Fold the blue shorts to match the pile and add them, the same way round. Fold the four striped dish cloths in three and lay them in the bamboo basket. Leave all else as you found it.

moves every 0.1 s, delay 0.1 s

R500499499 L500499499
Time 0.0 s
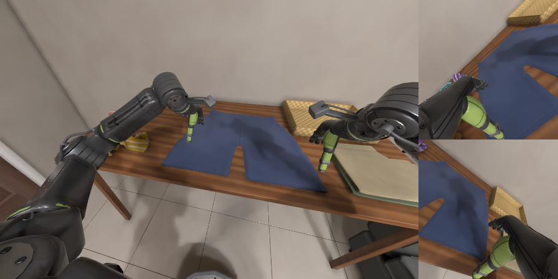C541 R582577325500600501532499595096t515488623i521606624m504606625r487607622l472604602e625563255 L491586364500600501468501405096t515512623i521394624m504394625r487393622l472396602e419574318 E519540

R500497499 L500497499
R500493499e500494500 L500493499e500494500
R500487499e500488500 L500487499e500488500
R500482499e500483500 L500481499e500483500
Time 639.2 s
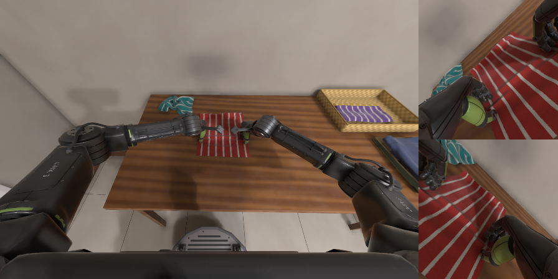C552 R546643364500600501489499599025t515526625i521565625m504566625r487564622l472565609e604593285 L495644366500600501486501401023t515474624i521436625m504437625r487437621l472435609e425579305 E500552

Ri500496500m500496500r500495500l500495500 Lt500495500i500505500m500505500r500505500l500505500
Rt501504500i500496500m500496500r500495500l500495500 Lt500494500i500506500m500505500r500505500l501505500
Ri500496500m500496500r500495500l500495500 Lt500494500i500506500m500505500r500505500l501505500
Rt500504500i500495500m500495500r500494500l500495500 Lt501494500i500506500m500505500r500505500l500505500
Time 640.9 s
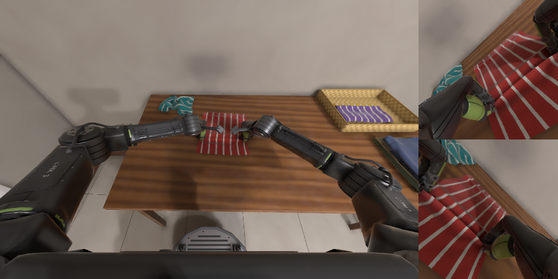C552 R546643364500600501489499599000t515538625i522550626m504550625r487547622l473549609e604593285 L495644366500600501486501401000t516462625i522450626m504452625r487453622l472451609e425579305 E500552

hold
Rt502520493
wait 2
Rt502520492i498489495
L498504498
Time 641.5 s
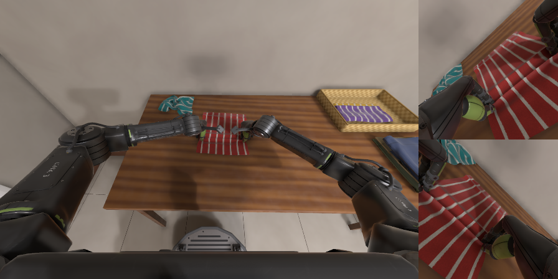C552 R546643364499600501489499599000t515538625i522550626m504550625r487547622l473549609e604593285 L495644366500600501486501401000t515462625i520450625m504452625r487453622l472451609e425579305 E500552

R500502499
Rm501495498
R500503499 L498503498
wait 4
L498504499
hold
hold
hold
R500499499 L498499498
R501494499 L498493498
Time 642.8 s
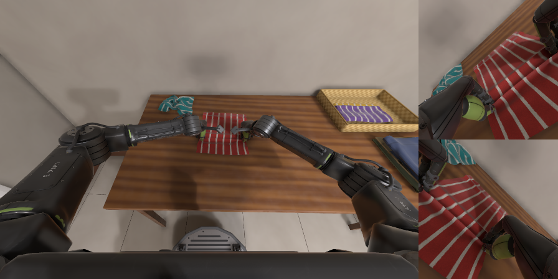C552 R546643364499600501489498599000t515539625i521551626m504550625r487547622l473549609e604593285 L495644366500600501486501401000t515463625i520450625m504452625r487453622l472451609e425579305 E500552

R501485500501500499500 L498484499501500500500
R500477501502500499500 L498476499502501500500
R499479500 L499479498
R500486500501500500500t502519493 L499485498501500501500
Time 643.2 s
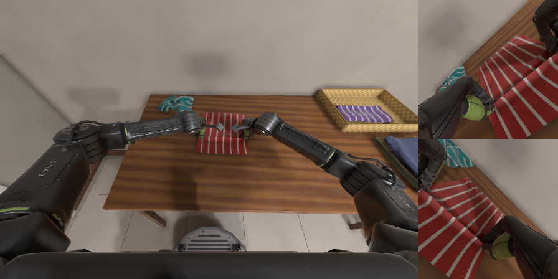C552 R546638364500600502489498599000t515539625i521551626m505550626r487547622l473549609e605591285 L495638365500600502486502401000t515462625i520450625m504452625r487453622l472451609e423577305 E500552

R500493500 L499493499
hold
hold
hold
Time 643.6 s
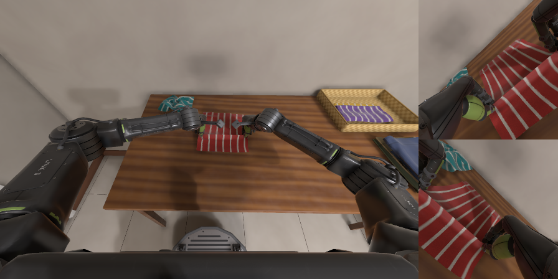C552 R546635364500600503489497599000t515539625i521551626m505550626r487547622l473549609e605590285 L495635365499600503486503401000t515462625i520450625m504452625r487453622l472451609e423575305 E500552

hold
R499494499 L499494499
R499489499501500500500 L499489499501500499500
R499481500502499500500 L499481500502501499500
